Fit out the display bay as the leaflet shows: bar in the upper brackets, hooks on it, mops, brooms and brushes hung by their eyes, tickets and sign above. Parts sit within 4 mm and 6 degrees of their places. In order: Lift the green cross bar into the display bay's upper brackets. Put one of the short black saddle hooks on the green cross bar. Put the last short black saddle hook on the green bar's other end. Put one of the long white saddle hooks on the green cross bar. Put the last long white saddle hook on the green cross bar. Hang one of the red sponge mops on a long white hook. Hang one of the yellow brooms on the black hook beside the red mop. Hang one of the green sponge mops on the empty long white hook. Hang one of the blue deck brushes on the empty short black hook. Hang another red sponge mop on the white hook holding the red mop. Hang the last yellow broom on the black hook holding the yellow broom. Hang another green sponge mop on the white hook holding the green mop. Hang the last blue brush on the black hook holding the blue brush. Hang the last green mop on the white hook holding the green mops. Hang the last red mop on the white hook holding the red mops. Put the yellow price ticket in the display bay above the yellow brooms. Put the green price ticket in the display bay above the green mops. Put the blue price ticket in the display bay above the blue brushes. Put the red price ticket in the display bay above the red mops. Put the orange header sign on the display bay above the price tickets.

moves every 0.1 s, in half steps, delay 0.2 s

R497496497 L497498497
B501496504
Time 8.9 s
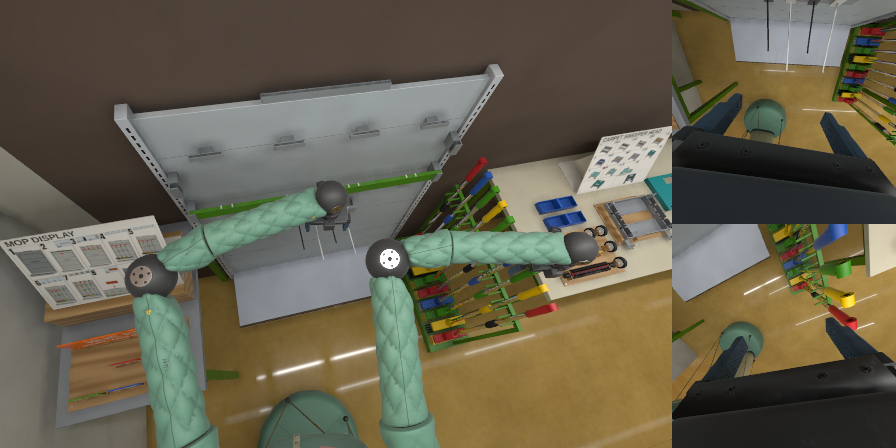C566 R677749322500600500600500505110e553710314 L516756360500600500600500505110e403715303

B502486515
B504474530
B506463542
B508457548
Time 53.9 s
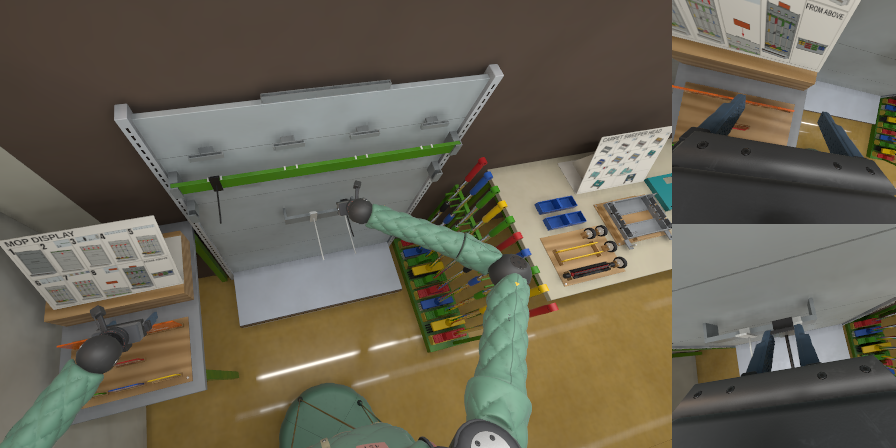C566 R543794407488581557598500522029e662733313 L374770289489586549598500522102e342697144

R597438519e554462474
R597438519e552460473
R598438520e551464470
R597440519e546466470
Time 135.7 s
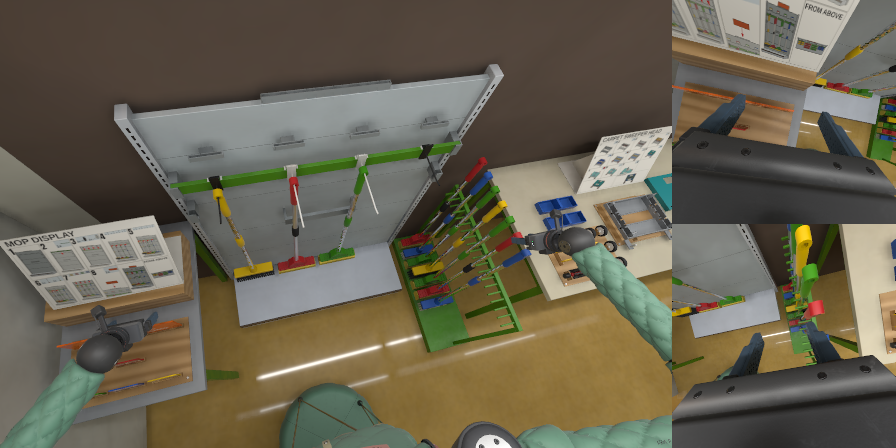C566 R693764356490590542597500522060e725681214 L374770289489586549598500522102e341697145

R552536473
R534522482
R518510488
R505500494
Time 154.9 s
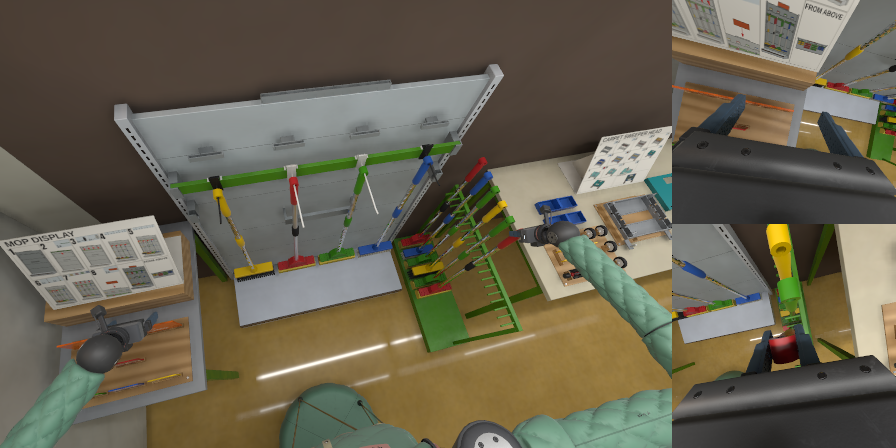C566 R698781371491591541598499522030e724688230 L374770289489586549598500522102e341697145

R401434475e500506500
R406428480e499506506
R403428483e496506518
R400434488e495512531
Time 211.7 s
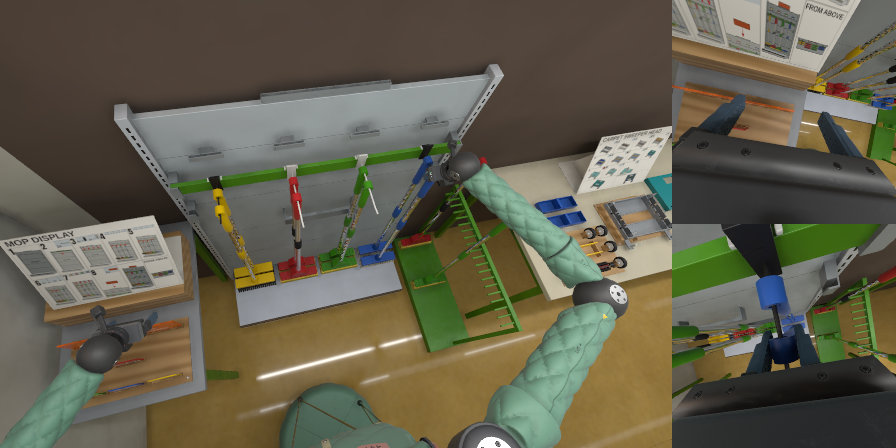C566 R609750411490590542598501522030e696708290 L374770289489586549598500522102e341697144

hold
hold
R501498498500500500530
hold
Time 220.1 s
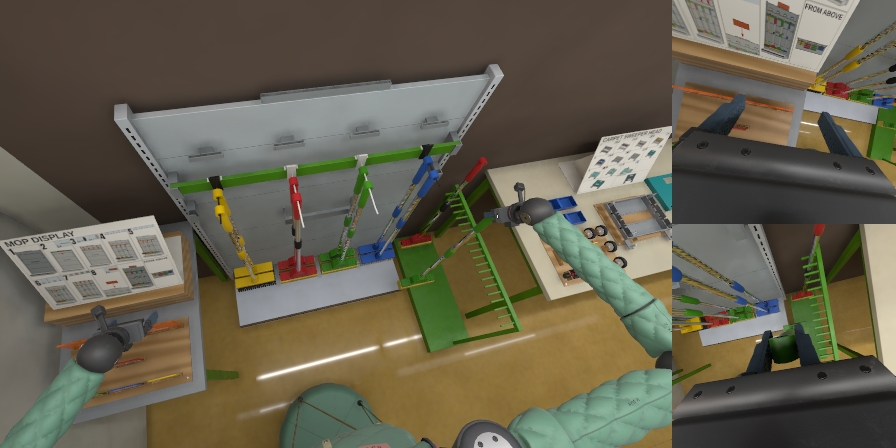C566 R665762380491591541598500522030e721693243 L374770289489586549598500522102e341697145

R402454469
R398466468
R396478469
R393486470
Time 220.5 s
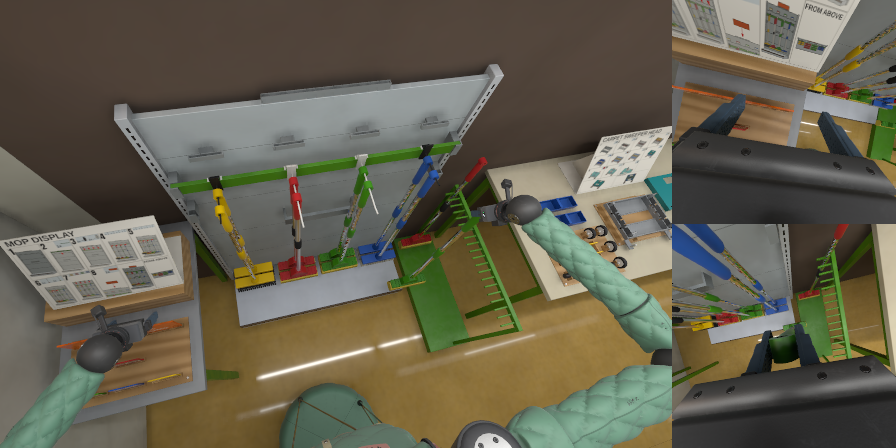C566 R643750374491591541598500522030e719695248 L374770290489586549598500522102e341697145

R390492471e474520563 Le498504510
R392494471
R387492469
R385494468
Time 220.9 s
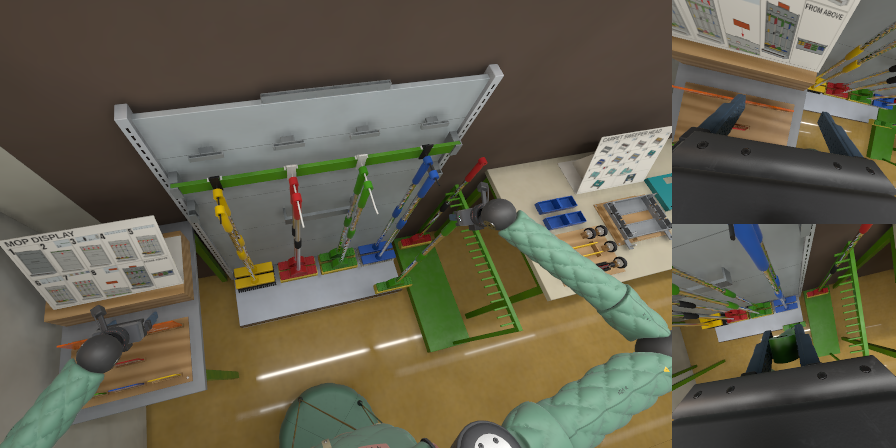C566 R622748369491591541598500522030e715698259 L374770290489586549598500522102e341697145

R395496470
R395496470
R392496471
R396494473e441522583
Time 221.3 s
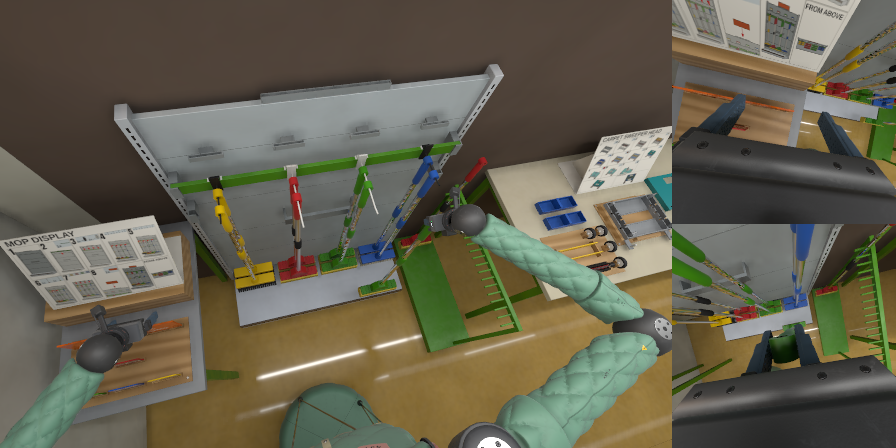C566 R598748364491591541598500522030e707703274 L374770290489586549598500522102e341697145

R399494476e436520583
R405494482e431520581
R414496496e431522576
R423494509
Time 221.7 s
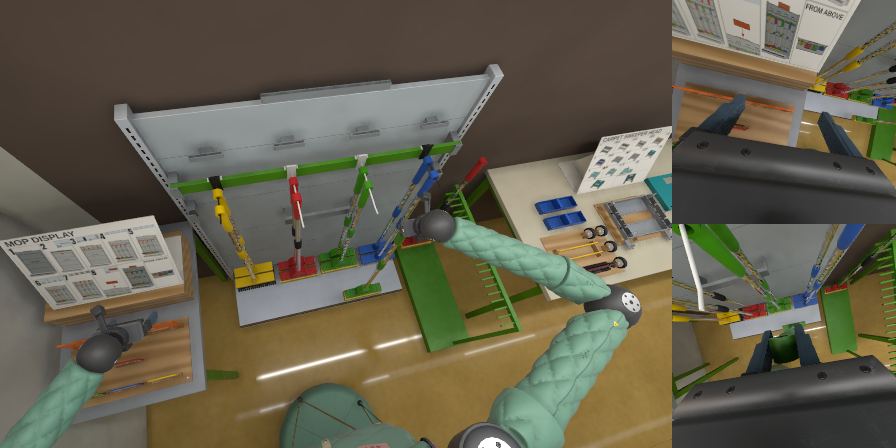C566 R576748360491591541598500522030e695708290 L374771290489586549598500522102e341697145

R440494517
R457496518
R474496510
R488494503
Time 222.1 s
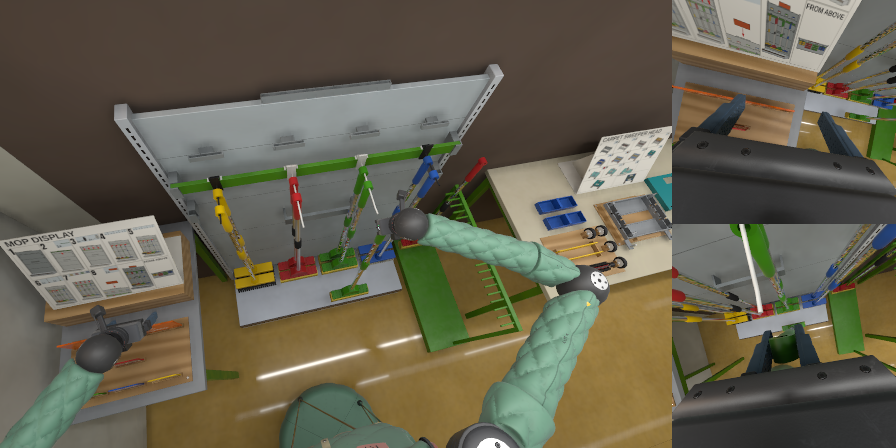C566 R562748362491591541598500522030e686710300 L374771290489586549598500522102e341697144

R496494498
hold
hold
hold
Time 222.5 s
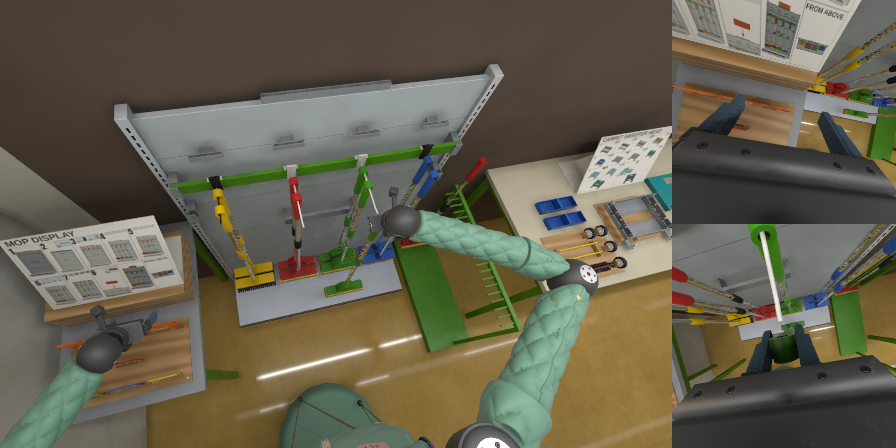C566 R557748364490591541598500522030e682711303 L374770289489586549598500522102e342697144

hold
hold
R505496498502500501500
R507496499
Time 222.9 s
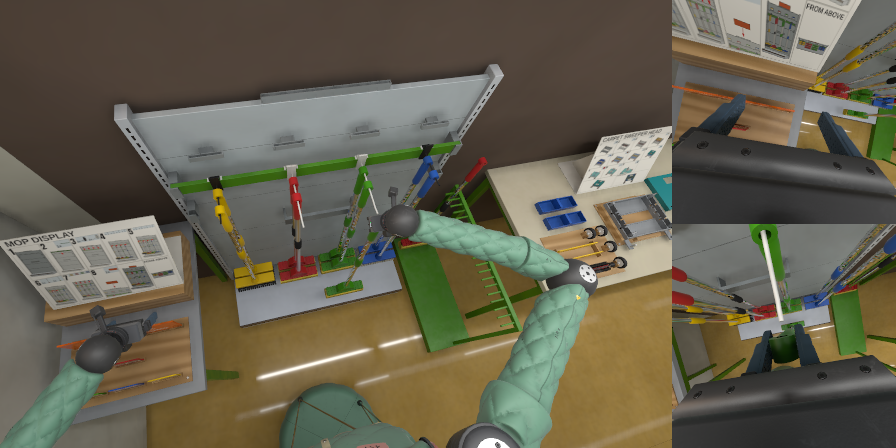C566 R557748364491591541598500522030e682711304 L374771289489586549598500522102e342697144

R507496499
hold
hold
hold
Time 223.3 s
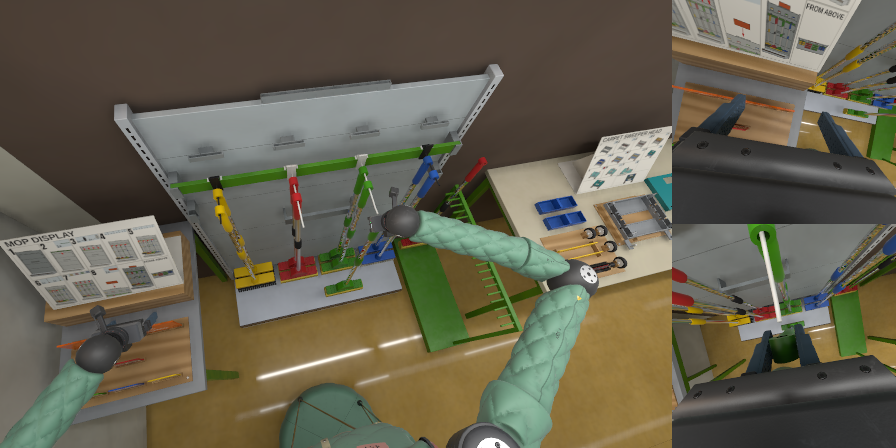C566 R558748364491591541598500522030e683711303 L374770289489586549598500522102e342697144

hold
hold
R503496508
R501496518
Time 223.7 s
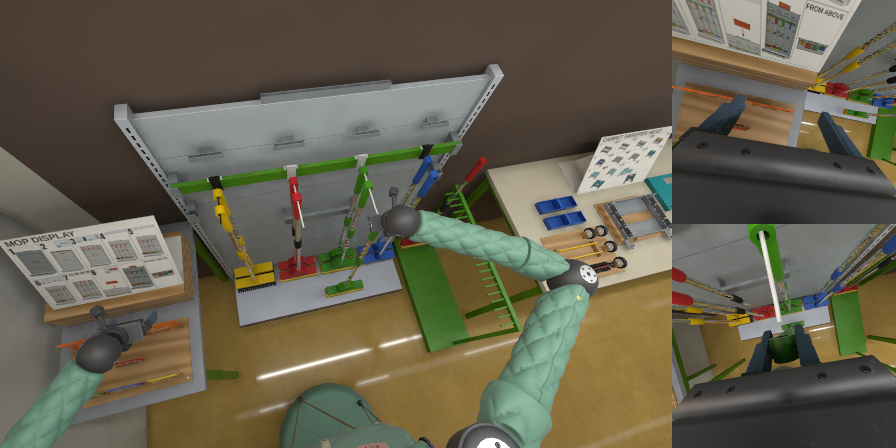C566 R557748364491591541598500522030e683711303 L374771289489586549598500522102e342697144

R497496527503500499500
R494496532
R493498536
R494498539
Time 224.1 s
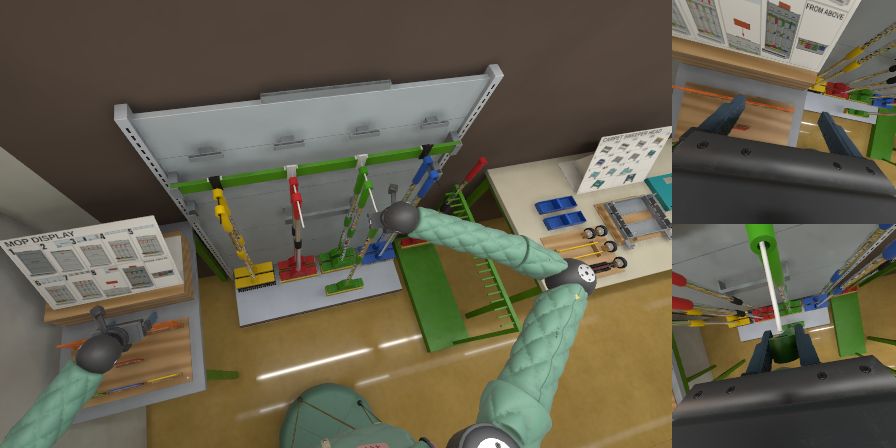C566 R557748368491591542598499522030e680712305 L374770289489586549598500522102e342697144

R491498544501500503500e473502521
R492498547e470502522
R494500537e474504519
R498504523
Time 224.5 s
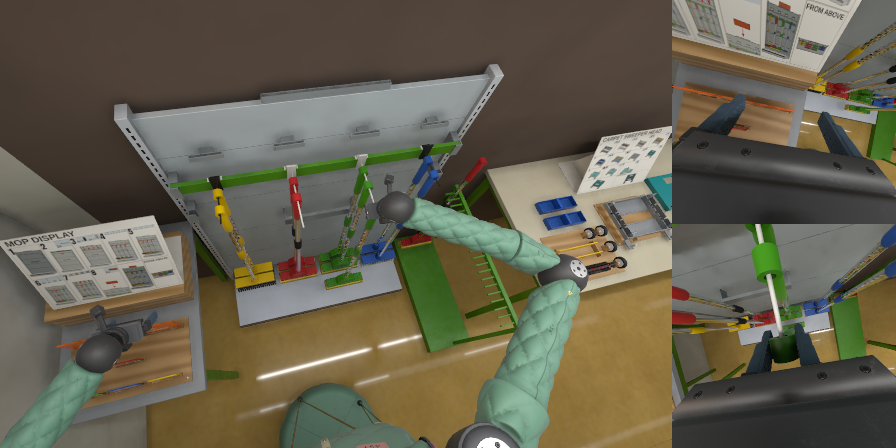C566 R555749376491590542598500522030e678712308 L374771290489586549598500522102e342697144

R500502511
R501502503
hold
hold
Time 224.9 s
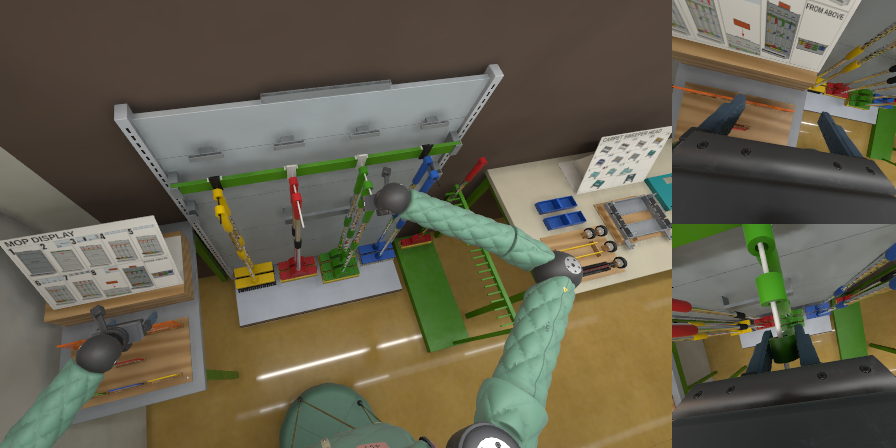C566 R554750383491590542598500522030e675713310 L374771290489586549598500522102e342697144

hold
hold
hold
hold
